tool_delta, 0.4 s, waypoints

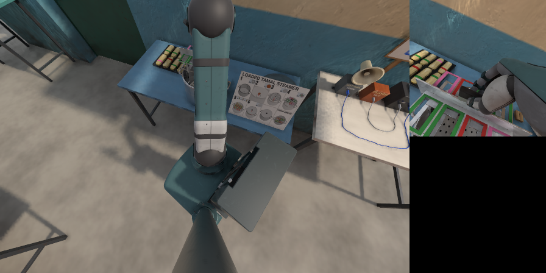R -29 504 801, -33 93 16, 42 -1 91, 7, tips 15 33 124, 21 55 125, 3 55 124. Base. Head -51 66. Camera 890, 0 91 41, 100 0 0

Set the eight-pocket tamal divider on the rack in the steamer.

R501500500500500500493t502516495i499491497m500495498 B476500504
